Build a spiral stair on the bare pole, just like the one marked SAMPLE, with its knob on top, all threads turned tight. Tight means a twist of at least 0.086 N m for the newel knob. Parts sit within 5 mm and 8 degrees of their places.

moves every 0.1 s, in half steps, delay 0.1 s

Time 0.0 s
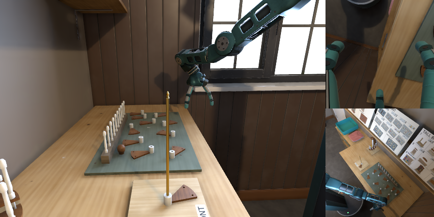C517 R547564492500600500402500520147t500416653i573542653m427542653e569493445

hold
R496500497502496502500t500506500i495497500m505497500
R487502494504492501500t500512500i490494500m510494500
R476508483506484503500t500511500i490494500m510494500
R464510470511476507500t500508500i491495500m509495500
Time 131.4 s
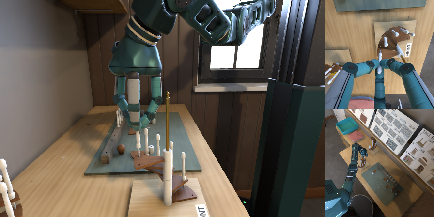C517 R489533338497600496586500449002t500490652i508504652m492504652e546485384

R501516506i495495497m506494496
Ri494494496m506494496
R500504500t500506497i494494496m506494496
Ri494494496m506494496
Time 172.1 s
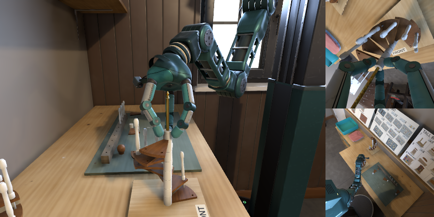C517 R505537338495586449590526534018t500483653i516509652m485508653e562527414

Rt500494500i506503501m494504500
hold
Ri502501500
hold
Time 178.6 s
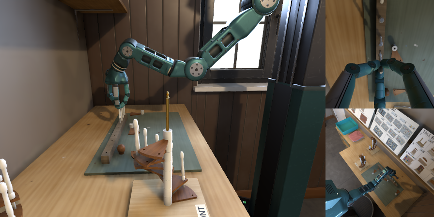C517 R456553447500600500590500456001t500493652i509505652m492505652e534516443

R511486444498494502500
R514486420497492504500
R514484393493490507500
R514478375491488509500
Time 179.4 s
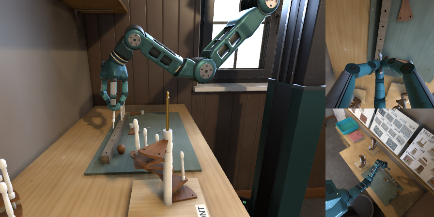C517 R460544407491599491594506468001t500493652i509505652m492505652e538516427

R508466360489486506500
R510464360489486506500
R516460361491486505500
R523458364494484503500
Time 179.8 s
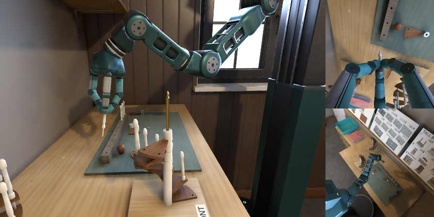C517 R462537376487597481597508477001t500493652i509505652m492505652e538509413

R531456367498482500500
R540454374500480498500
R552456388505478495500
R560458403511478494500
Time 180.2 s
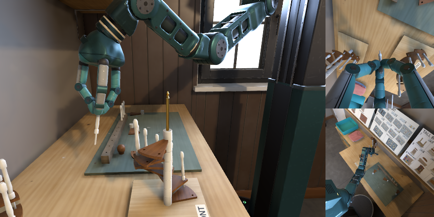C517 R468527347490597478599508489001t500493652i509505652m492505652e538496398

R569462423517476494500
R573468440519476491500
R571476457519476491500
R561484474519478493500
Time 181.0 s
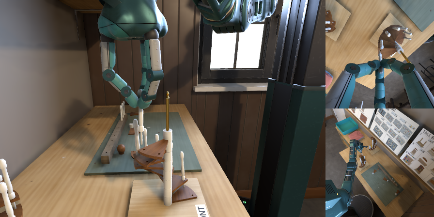C517 R493518326502600500598498519001t500493652i509505652m492505652e546477381

hold
hold
R498506502
R498512502500500498500
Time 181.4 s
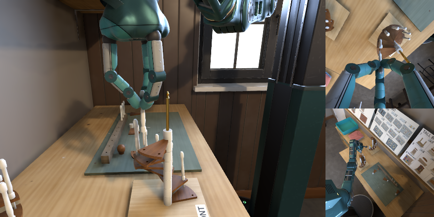C517 R493518326503600501598497520001t500493652i509505652m492505652e546477381

R498516500
R498514500
R500508500t500506497m511495493
Rm511495493
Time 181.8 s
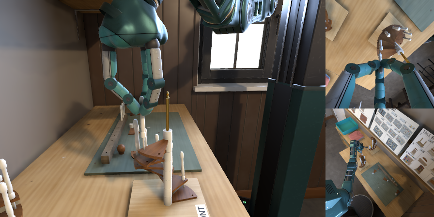C517 R493521326504600500598496520001t500493652i509505652m492505652e546477381

Rm511495494
Rm511495494
R500502500m511495494
R504508498m511495494
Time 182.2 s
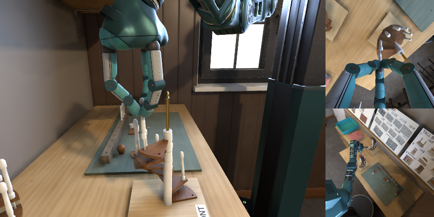C517 R493522326504600500598496520001t500493652i509505652m492505652e546478381

R505516495m511495494
R505518495m511495494
R504516498m511495494
R502510498m511495494
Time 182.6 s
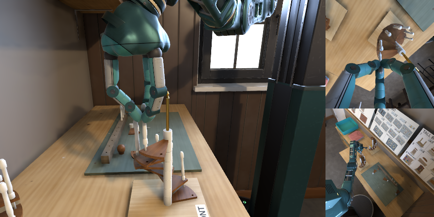C517 R494524325504600500598496520001t500493652i509505652m492505652e547479381

Rm511495494
Rm511495494
Rm512495494
Rm512495494
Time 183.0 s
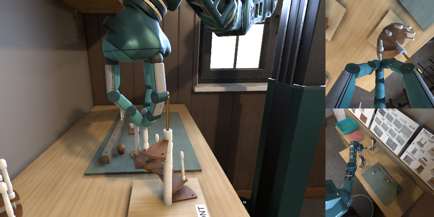C517 R494526325504600500598496520001t500493652i509505652m492505652e547479381

R502502500m512495493
R502506500m511495493
R502508500m511495493
R500508500m511495494
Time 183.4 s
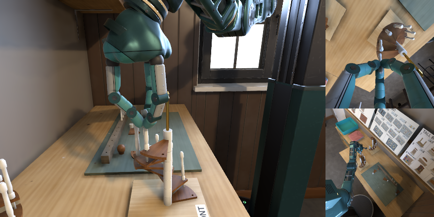C517 R494526325504600500598496520001t500493652i509505652m492504652e547479381

Rm511495494
R500502500m511495494
Rm512495494
Rm512495494
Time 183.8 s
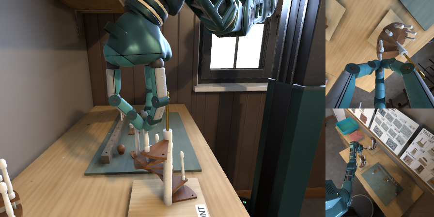C517 R494527324504600500598496520001t500493652i509505652m492505652e547479381

Rm512495493
R502500500501500504500m512495493
R504500498503500508500m512495493
R506500497505500509500m511495493
R506500497505500509500t500505498i492495495m509497495
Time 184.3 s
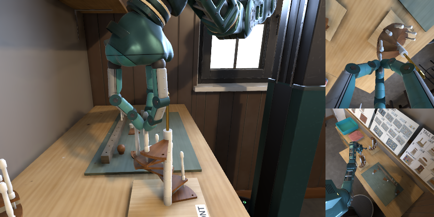C517 R494527324501600501598498520001t500493652i509505652m492504652e548481381

Rt500502499i497498498m503499498
Rt500499500i501500500m499500500
Ri501501500
Rt500498500i501501500m499501500
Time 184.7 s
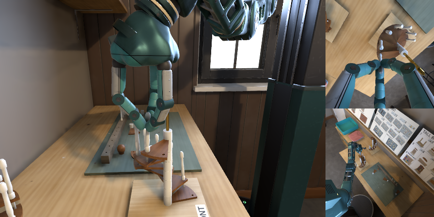C517 R495527324497600504598502520003t500492652i510506652m491505652e550482380

Rt500497500i502501500m498501500
Rt500493500i505503500m495503500
Rt500492500i506503500m494503500
Ri504502500
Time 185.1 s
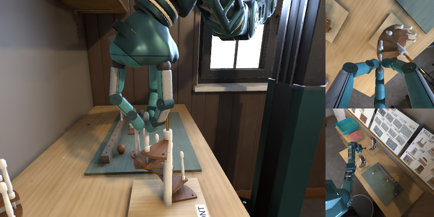C517 R495527324497600504598502520009t500488652i512507652m489507652e550482380

R500500500
hold
hold
R502488500
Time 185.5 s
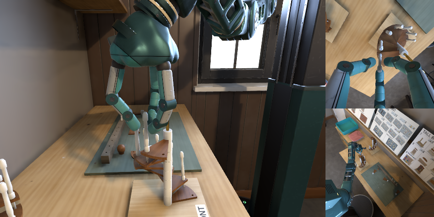C517 R495527324497600504598502520019t500482652i516509652m484509652e550481380

R502474500
R502462498
R500458500500502500500t500497500i503502500m497502500
R491460505496508502500t500494500i505503500m495503500
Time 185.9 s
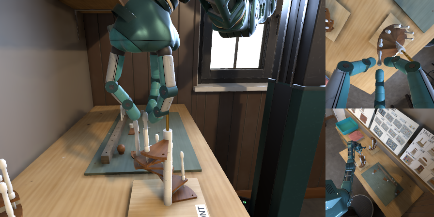C517 R495521324497600503598502520020t500482652i516509652m484509652e550480379

R480468515491514507500
R469480528485524510500
R463494541481532509500
R463512557481538509500
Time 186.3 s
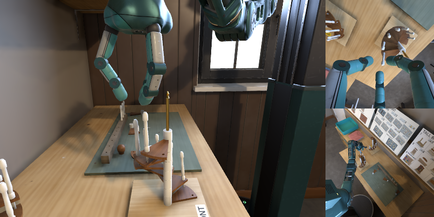C517 R490515328492600496599509506031t500476652i521512652m480512652e549482381

R469530569483540508500
R476548582485542506500
R484560591486544504500
R492570596490544503500
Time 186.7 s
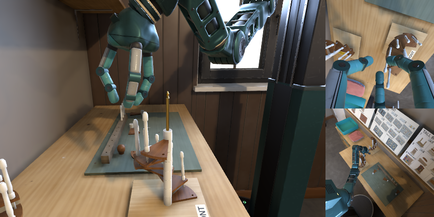C517 R484523343484598486596512474031t500476652i521512652m479512652e548497390

R499574599492542503500
R507576600494542501500
R515576599496540501500
R521578600500540500500
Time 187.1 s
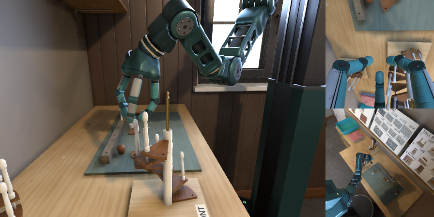C517 R484539364477596486582511444031t500476652i521512652m479512652e552514403

R523578598500538500500
R526578591502534500500
R527574585504532499500
R523566570504526499500
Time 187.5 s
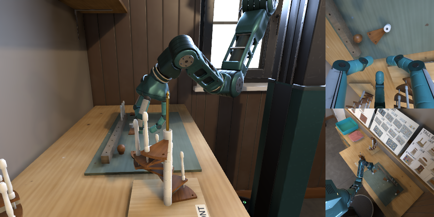C517 R489553383474596491567511426031t500476652i521512652m479512652e560527416

R517556552504520499500
R510544531504512498500
R506530513
R502516504500502500500
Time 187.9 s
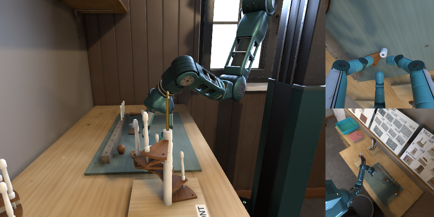C517 R493566395474597498554513417031t500476652i521512652m479512652e565532422

hold
hold
hold
R500508500
R498518500
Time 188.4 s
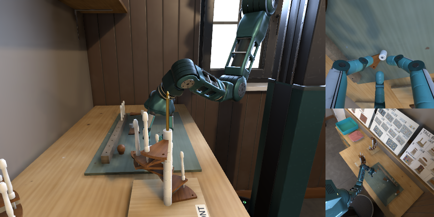C517 R493568395474596498554513417031t500476652i521512652m479512652e566532423

R498528500
R500534500
R500530502
R500522502
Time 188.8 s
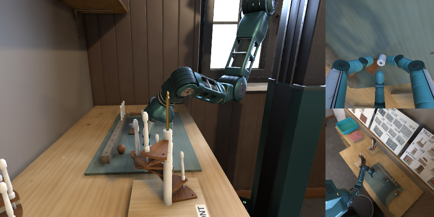C517 R493574395474597498554513417031t500476652i521512652m479512652e567533424

R500512500
hold
hold
Rt500502500i498499500m502499500
Rt500504500i496498500m504497500
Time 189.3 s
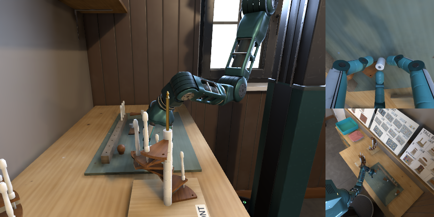C517 R493576395474597498554513417031t500476652i521512652m479512652e567533424

Rt500504500
Rt500504500i496498500m504497500
Rt500504500i496498500m505497500
Rt500504500i496498500
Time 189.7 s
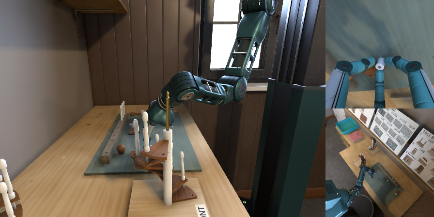C517 R493576395474596498554513417021t500481652i517510652m484509653e567533424

Rt500504500i496498500m505497500
Rt500504500i496498500m505497500
Rt500502499i496498498m504498498
Rt500506497i491495495m509495494
Rt500510495i487492492m514492491
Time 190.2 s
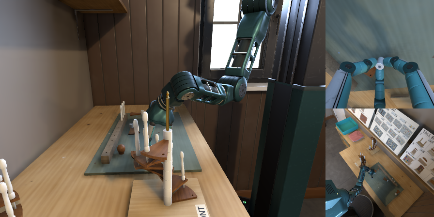C517 R493576395474596498554513417014t500484653i514508653m487507654e567533424

Rt500510495
hold
hold
R500486500
